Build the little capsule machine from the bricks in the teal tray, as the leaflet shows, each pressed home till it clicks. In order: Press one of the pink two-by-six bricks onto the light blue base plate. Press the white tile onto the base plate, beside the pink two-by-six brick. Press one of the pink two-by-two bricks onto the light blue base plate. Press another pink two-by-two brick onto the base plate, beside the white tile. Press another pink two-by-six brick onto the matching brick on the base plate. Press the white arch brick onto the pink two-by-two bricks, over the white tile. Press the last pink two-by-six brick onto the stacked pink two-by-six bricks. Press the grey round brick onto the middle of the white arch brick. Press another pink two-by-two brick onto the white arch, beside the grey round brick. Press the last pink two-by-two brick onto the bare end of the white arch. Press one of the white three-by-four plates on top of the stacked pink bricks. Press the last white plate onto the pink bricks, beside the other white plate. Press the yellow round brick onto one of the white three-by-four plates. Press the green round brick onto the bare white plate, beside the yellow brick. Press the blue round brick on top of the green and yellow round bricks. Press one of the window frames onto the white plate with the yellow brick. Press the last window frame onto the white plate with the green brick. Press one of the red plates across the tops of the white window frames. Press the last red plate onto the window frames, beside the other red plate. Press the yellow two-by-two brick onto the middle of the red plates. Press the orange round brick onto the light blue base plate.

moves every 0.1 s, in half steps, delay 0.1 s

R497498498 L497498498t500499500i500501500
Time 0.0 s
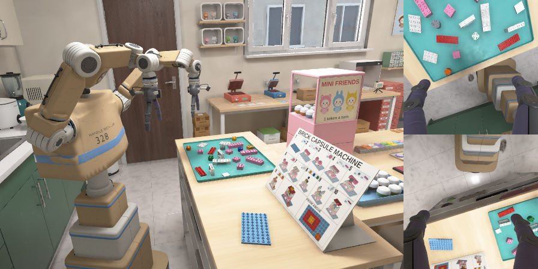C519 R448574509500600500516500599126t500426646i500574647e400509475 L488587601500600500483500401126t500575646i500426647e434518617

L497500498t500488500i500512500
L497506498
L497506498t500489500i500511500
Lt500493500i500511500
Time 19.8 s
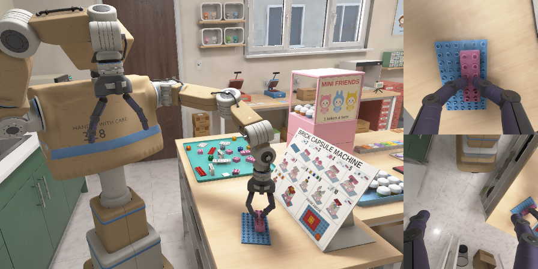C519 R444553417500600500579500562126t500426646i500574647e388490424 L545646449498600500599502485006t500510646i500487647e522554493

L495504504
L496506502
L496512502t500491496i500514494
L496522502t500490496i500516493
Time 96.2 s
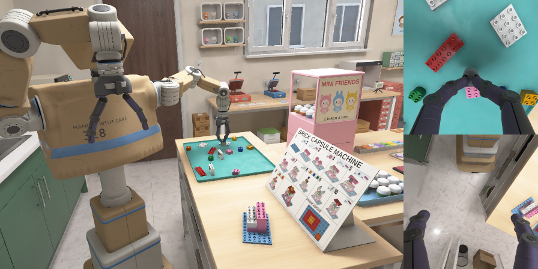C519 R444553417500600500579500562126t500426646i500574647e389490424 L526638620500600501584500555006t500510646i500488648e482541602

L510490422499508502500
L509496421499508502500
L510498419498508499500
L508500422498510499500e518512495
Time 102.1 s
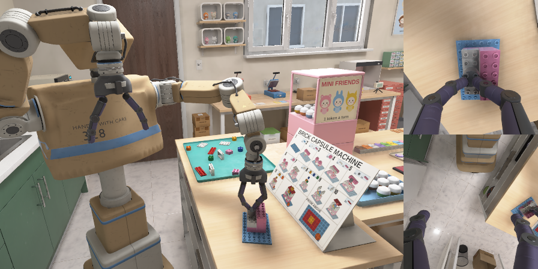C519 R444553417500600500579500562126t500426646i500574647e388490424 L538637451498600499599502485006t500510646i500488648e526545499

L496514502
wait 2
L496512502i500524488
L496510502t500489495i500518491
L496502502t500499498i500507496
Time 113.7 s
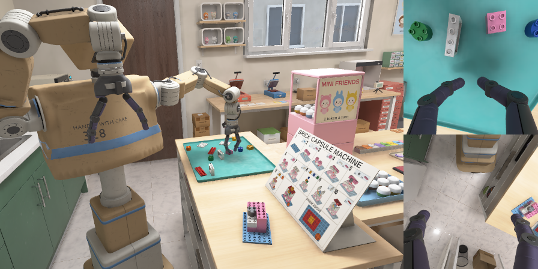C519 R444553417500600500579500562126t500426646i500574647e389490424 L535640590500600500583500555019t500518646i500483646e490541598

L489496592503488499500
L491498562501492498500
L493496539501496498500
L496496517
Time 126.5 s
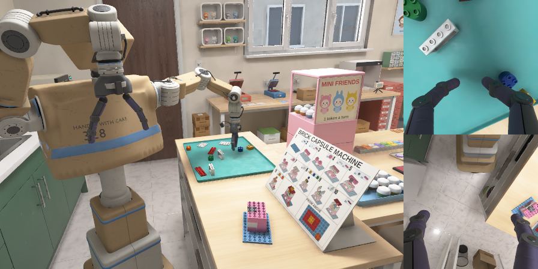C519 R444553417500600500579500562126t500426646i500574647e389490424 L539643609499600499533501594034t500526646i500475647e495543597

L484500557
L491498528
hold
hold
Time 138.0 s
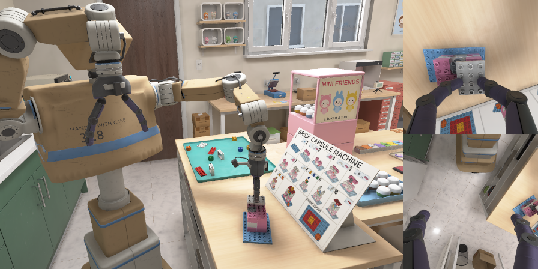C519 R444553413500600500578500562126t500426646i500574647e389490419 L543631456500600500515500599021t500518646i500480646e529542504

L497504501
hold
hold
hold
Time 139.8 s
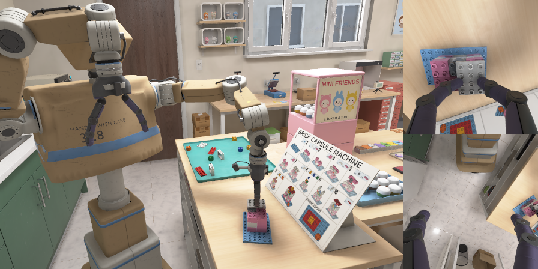C519 R444553413500600500578500563126t500426646i500574647e389490419 L543634456500600500516500599021t500518646i500480646e529543504

L497506501
L497510501t500492497i500512496
L497520501t500490496i500514495
L496530502t500488496i500516495
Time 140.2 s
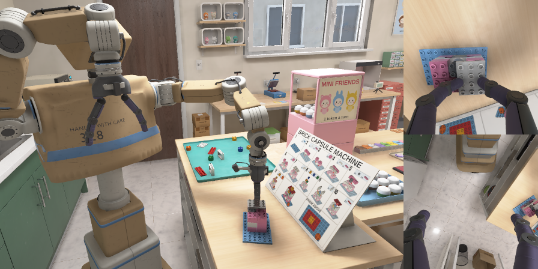C519 R444553413500600500578500562126t500426646i500574647e389490419 L543635456500600500516500599021t500519646i500480646e529544503

L496530502t500486495i500518494
L498524503500500500500t500484494i500520493
Lt500483494i500522492
hold
L498524503t500480492i500526489
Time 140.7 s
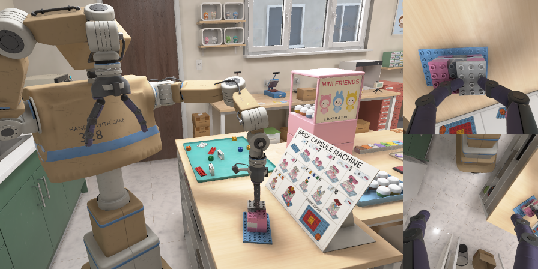C519 R444553413500600500578500563126t500426646i500574647e390490419 L543636456501600500515500599022t500519645i500481645e529545503

L496526502t500473488i500535482
L496528502t500472487i500537481
L496530502500500500500
L496532502
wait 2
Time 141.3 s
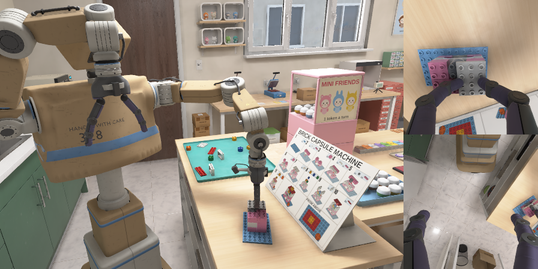C519 R444553413500600500578500563126t500426646i500574647e390490419 L543636456501600501515499599022t500519645i500481645e529545502

L496528502t500475489i500534483
L496522502t500486495i500520493
L496510502t500499500i500503500
L498496503t500504501i500497501
L495478511498498499500t500504501i500496501
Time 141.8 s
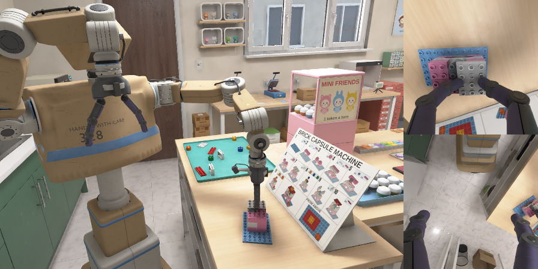C519 R444553413500600500578500562126t500426646i500574647e389490419 L543636456501600501516499599022t500519645i500481646e529545503

L493462527t500508501i500493501e510472534
L489472565498494499500t500505500e516474565
L484494601500488500500t500502500i500497500
L482512621500484500500
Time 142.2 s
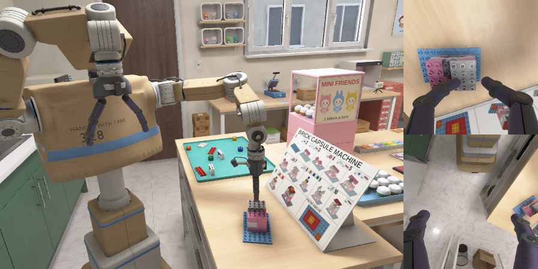C519 R444553413500600500578500562126t500426646i500574647e389490419 L542632466502600500512500599035t500526646i500475647e532541518

L483516627500480500500
L477518628502478501500
L471516626502478501500
L466516625501476503500
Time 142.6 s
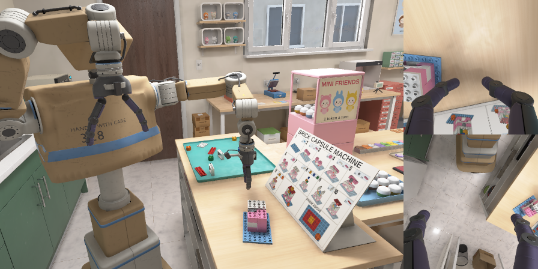C519 R444553413500600500578500562126t500426646i500574647e389490419 L538636493502600500497500600035t500526646i500474646e531546545

L463514623501476503500
L458512627502474501500
L456508623502474501500
L457506621502472501500
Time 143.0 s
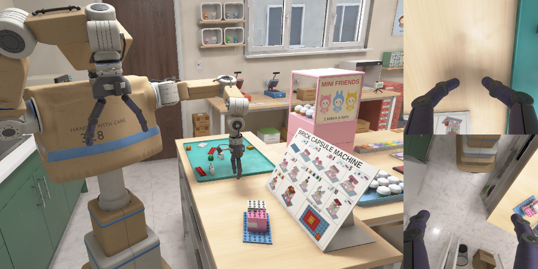C519 R444553413500600500578500562126t500426646i500574647e389490419 L530639520501600500478500598035t500526646i500474646e519551571

L458504624500472500500e406496600
Re503500495 L459502625500472500500e401464587
L467498628502472501500e400450570
L473496630502472501500
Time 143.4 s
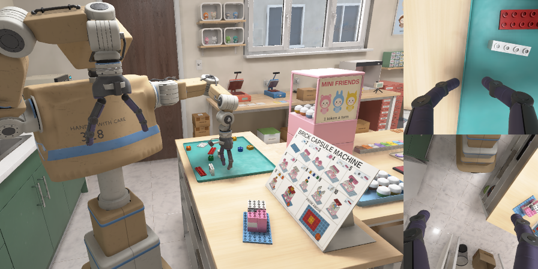C519 R444553413500600500578500563126t500426646i500574647e389489418 L522641544501600500460501592035t500526646i500474646e502549588

L475496627500472500500
L474496628501472498500
L474496625501474498500e414488523
L471498626500474500500e426494515
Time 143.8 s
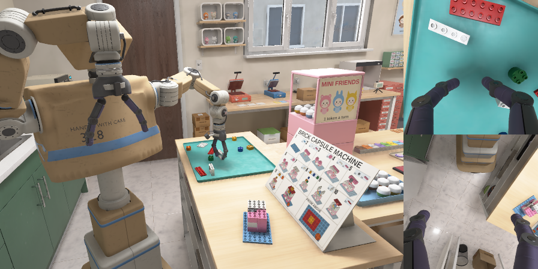C519 R444553413500600500578500562126t500426646i500574647e389490419 L516640575501600500440500580035t500526646i500474646e475541599

L467498628500474500500e444482507
L464498621500474500500e475458497
L459498622501476498500e493452493
L453496623503478499500e493474495
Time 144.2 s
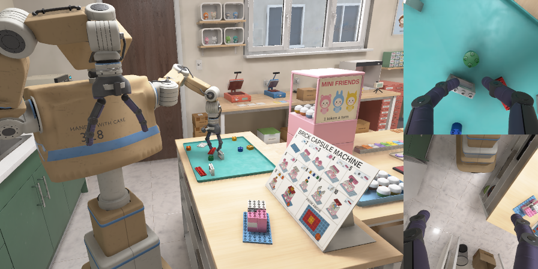C519 R444553413500600500578500562126t500426646i500574647e389490419 L509641603500600499425501566035t500526646i500474646e467534599

L449496618503478499500
L448498613501480498500
L451502605501484498500
L462510579502488501500
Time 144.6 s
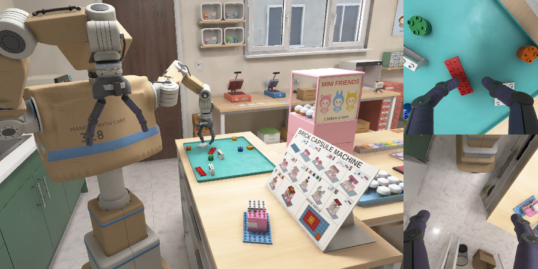C519 R444553413500600500578500563126t500426646i500574647e389490419 L500640626501600499417501556035t500526646i500474646e465534599

L476514549502492501500
L489510519
L497502505503498499500
hold
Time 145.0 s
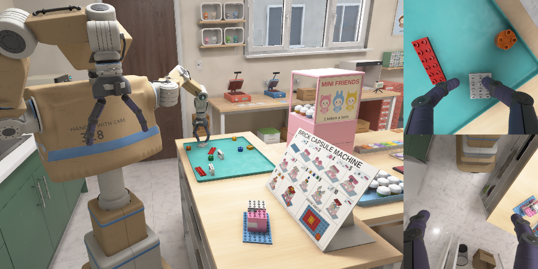C519 R444553413500600500578500562126t500426646i500574647e389490419 L494643638500600499413501550035t500526646i500474646e466540600

hold
hold
hold
L499498497
L499500497
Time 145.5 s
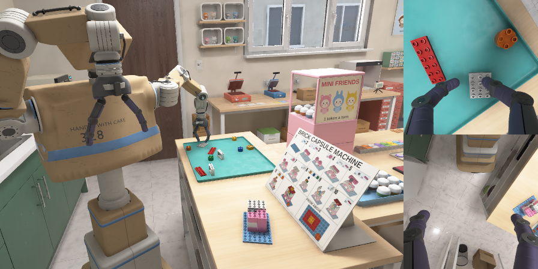C519 R444553413500600500578500562126t500426646i500574647e389490419 L494643638500600500413500550035t500526646i500474646e466540600

hold
hold
hold
B497502498
B490507494
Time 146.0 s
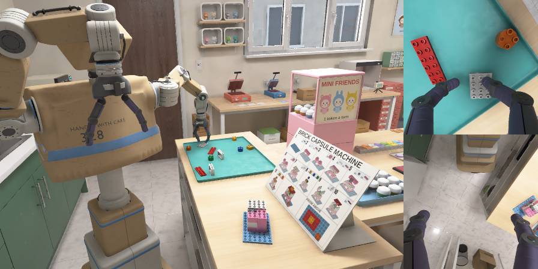C519 R444553413500600500578500562126t500426646i500574647e389490419 L494644638500600500413500550035t500526646i500474646e466540600

L497498501 B483513491
B480515490
B484512492
hold
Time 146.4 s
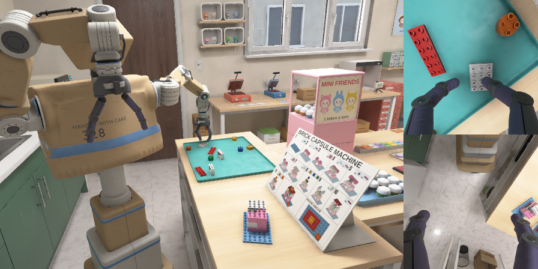C519 R442553420500600500580500561126t500426646i500574647e388490428 L498644644500600500415500552035t500526646i500474646e469540606

hold
hold
hold
hold
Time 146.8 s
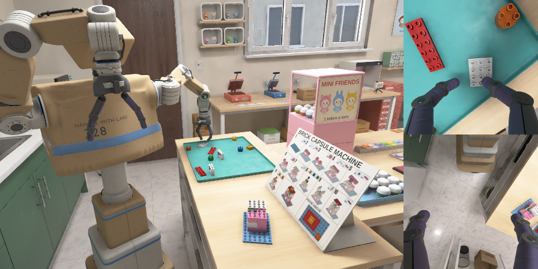C519 R441553421500600500580500560126t500426646i500574647e387490429 L498643644501600501415500552035t500526646i500474646e469540608

hold
hold
hold
hold
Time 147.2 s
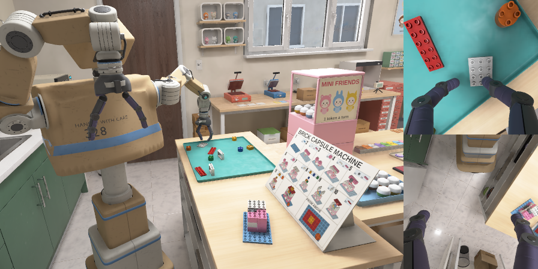C519 R442553422500600500580500560126t500426646i500574647e387490429 L498644645500600500415500552035t500526646i500474646e469540608

hold
L488498506500498500500
L479498512500496500500
L476496513500496500500
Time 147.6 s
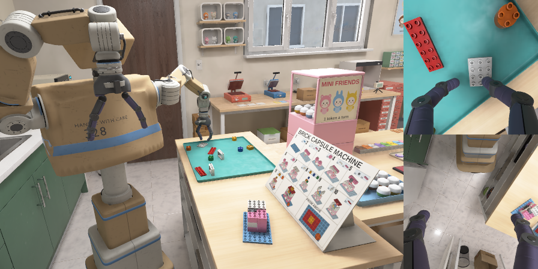C519 R442553422500600500580500560126t500426646i500574647e387490429 L498643646500600500415500552035t500526646i500474646e469540608

L479496512
L488496506500498500500
hold
hold
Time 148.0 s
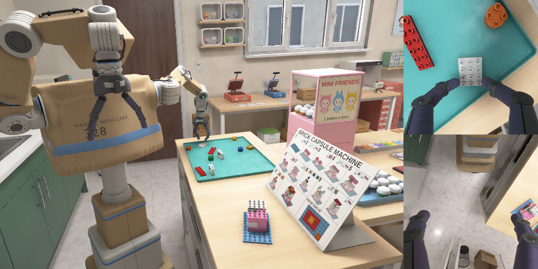C519 R442553422500600500580500560126t500426646i500574647e387490429 L494643648500600500413500550035t500526646i500474646e468541608

hold
hold
L497496501
hold
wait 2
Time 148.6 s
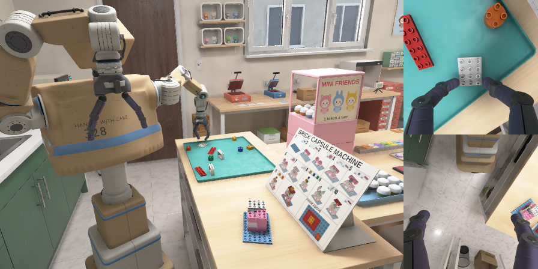C519 R442553422500600500580500560126t500426646i500574647e387490429 L494643648500600500413500550035t500526646i500474646e468541608

L498512496
L498526496
L499528497499500502500
L499522497t500495500i500505500
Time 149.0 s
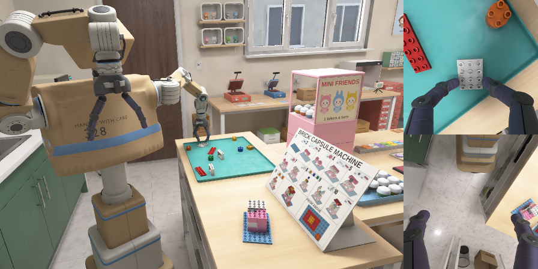C519 R442553422500600500580500560126t500426646i500574647e387490429 L494647648500600500413500550035t500526646i500474646e468543609

L499516497500500500500
L498510499t500495500
Lt500495500i500505500
Lt500495500
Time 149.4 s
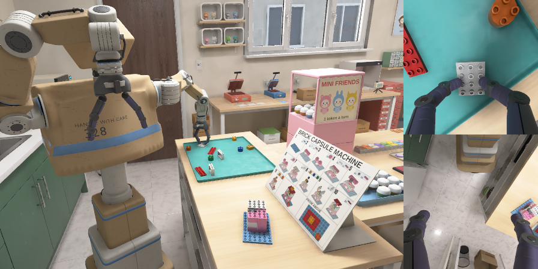C519 R442553422500600500580500560126t500426646i500574647e387490429 L494651648500600500413500550025t500520646i500479646e470547609

Lt500495500i500505500
Lt500499499i500502499
Lt500493497i500510496
Lt500488495i500518493
L498494499t500489496i500515494
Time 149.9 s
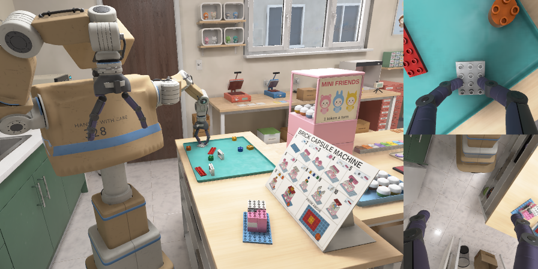C519 R442553422500600500580500560126t500426646i500574647e387490429 L494651648500600500413500550021t500518646i500480647e470547609

L498482496i500516494
L498466492t500493498i500511497
L501454474500502500500
L506448453498506499500
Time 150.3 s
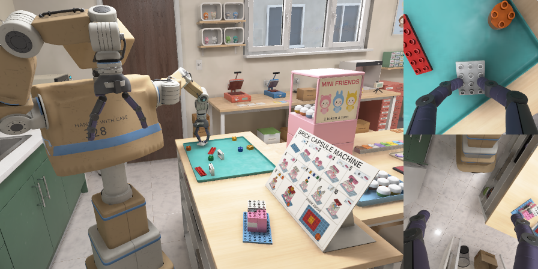C519 R442553422500600500580500560126t500426646i500574647e387490429 L495646646500600500413500550021t500518646i500480647e468544609

L514456431498510499500t500492497i500512496
L517470417500512500500t500490496i500514494e491452492
L518482410500512500500t500489496i500517494e505454489
L520490409498512499500t500487495i500519493e518460488
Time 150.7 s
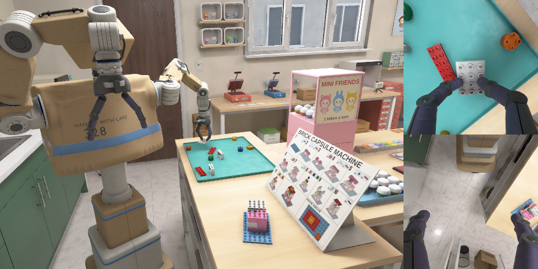C519 R442553422500600500580500560126t500426646i500574647e387490429 L499638629500600501418499557021t500518646i500480647e464529606

L521494407498514499500t500486494i500521491e536458484
L518496408497514501500t500487495i500519493e551458479
L519498406497514501500t500489496i500517494e562462475
L518498408498516499500t500487495i500519492e562472475
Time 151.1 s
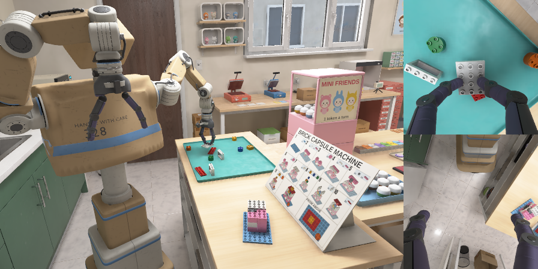C519 R442553422500600500580500560126t500426646i500574647e387490429 L503638611499600501424499565021t500518646i500480647e471522603

L517498409498516499500t500489496i500517494
L518498408498516499500t500490497i500514495
L517498409498516499500t500493497i500511496
L517498409497516501500
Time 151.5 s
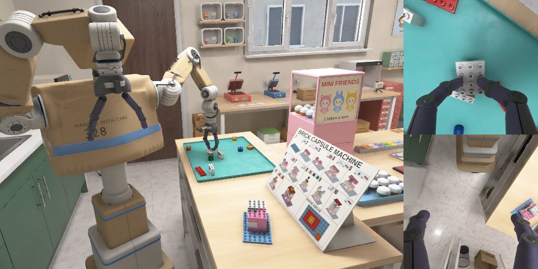C519 R442553422500600500580500560126t500426646i500574647e387490429 L507638590500600500432500573021t500518646i500480647e482518599

L518498410497516501500
L520498409500518500500
L518498410500518500500
L517498409498518499500
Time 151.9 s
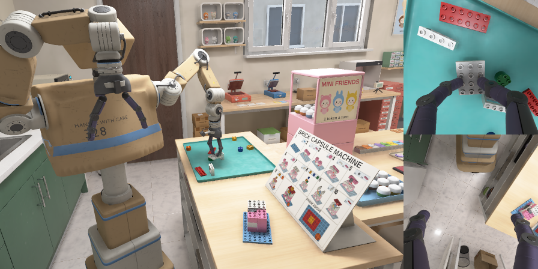C519 R442553422500600500580500560126t500426646i500574647e387490429 L513638568499600500444500583021t500518646i500480647e497522594

L517498409498518499500e558542477
L517498409498516499500e560550473
L518498408500518500500e564558467
L519498406500518500500
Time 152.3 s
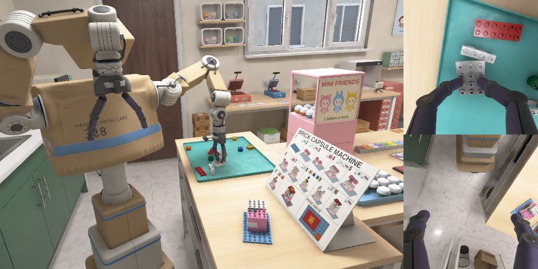C519 R442553422500600500580500560126t500426646i500574647e387490429 L517638548499600499455500589021t500518646i500480647e510532588

L518498408500518500500
L518496410500518500500
L517496412501518498500t500492498i500512496
L517496409501516498500
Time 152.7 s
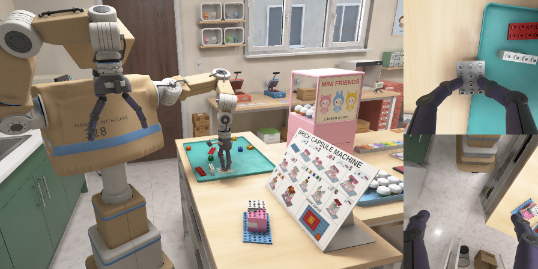C519 R442553422500600500580500560126t500426646i500574647e387490429 L522638528499600500468500595021t500518646i500480647e522548576

L513494421498514499500t500490497i500514495e537552429
L510492436498512499500t500489496i500517494e529518437
L511492442499512497500t500493497i500511496e526502438
L514490434501514498500e527496426
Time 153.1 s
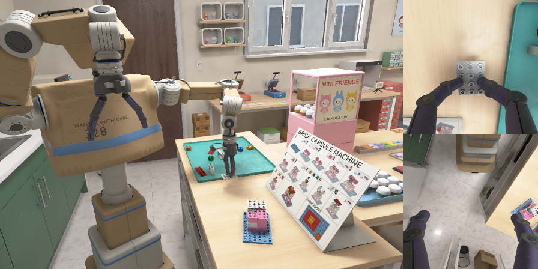C519 R442553422500600500580500560126t500426646i500574647e387490429 L525637512499600499477500597021t500518646i500480647e529554562

L515488418500516500500e526490413
L517486409498516499500e522480408
L517484409499516497500e515472408
L517482412499516497500e510468409
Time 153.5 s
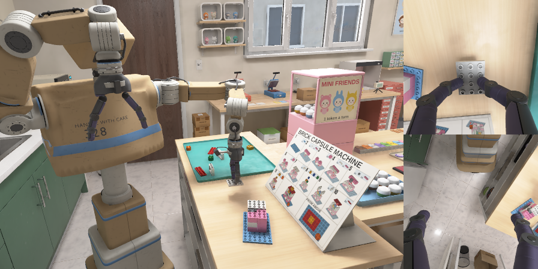C519 R442553422500600500580500560126t500426646i500574647e387490429 L529635496499600500488500599021t500518646i500480647e533552548

L516480411500516500500t500492497i500512496e499464407
L517478409500514500500e493456405
L517478412498514499500i500511496e483454405
L517476412498514499500t500491497i500513495e478464409
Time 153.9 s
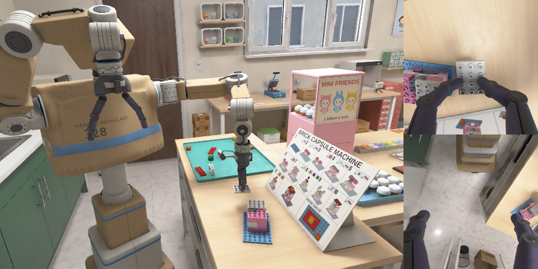C519 R442553422500600500580500560126t500426646i500574647e387490430 L534632476499600501499499600021t500518646i500480647e534544527

L517476412498514499500t500489496i500515494
L518478410498512499500t500491497i500513495
L515484415498512499500t500490496i500515494
L513494426499510497500t500488495i500518493
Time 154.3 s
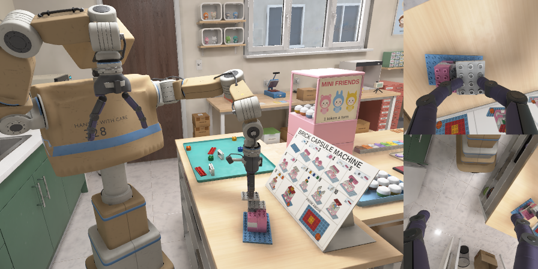C519 R442553422500600500580500560126t500426646i500574647e387490429 L539628457499600500509500600021t500518646i500480647e528538508

L509506441499508497500t500486495i500520492
L506516460498506499500t500485494i500522491
L502518477498504499500t500484493i500523490
L500512490t500485494i500521491
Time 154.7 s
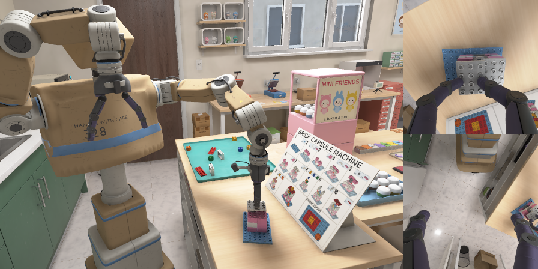C519 R442553422500600500580500560126t500426646i500574647e387490429 L541631444499600500516500599021t500518646i500480647e518543490

Lt500490496i500515494
Lt500493497i500511496
L495498504498500499500
hold
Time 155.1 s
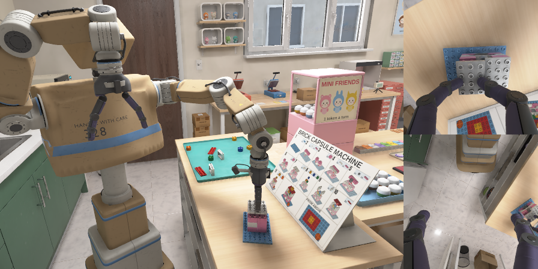C519 R442553422500600500580500560126t500426646i500574647e387490429 L541631444499600500516500599021t500518646i500480647e518543490

hold
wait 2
L495496504
L494496505
L494496505
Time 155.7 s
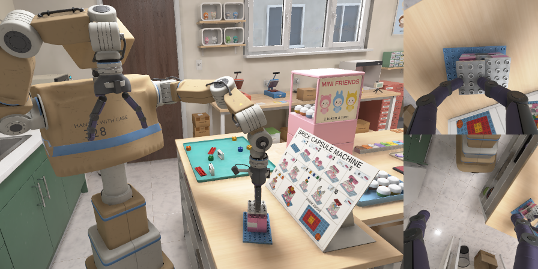C519 R442553422500600500580500560126t500426646i500574647e387490429 L541631444500600500516501599021t500518646i500480647e519543491

hold
hold
L496502502501500498500
L498506503
L498510503
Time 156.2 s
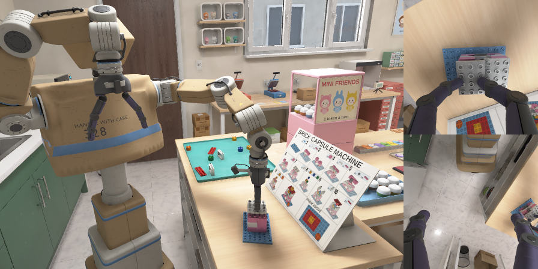C519 R442553422500600500580500560126t500426646i500574647e387490429 L541632444500600500516500599021t500518646i500480647e519543491

L496512502
L496510502
L496508502
L496506502
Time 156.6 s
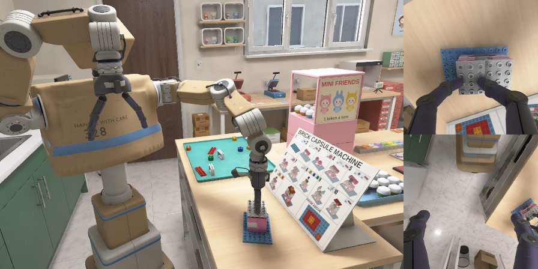C519 R442553422500600500580500560126t500426646i500574647e387490429 L541635444500600500516500599021t500518646i500480647e518545490

L495512504t500491497i500512496
L497522505t500490497i500514495
L497530505t500488496i500516494
L495530504t500487496i500518494
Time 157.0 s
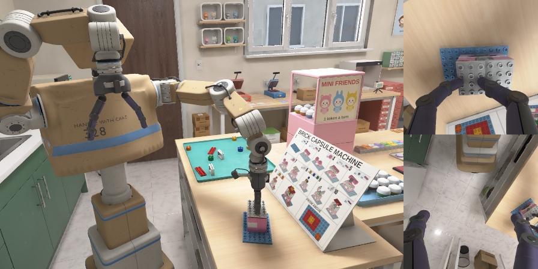C519 R441553422500600500580500560126t500426646i500574647e387490429 L542636444500600500516500599022t500519646i500480646e518546490

Lt500485495i500521493
Lt500484494i500523491
L495524504500500500500
hold
